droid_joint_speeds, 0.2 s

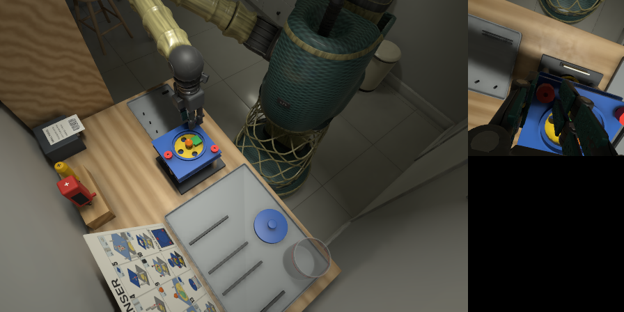R joints 132 51 70 124 119 88 -99, 549 -174 164, -1 0 -100, 24 97 0, 31. Torso joints 472. Camera 916 192 879, -42 -22 -88, -60 80 9

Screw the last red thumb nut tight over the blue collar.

[-0.04, 0.02, 0.06, 0.01, -0.02, 0.04, -0.57, 0.87, -0.001]
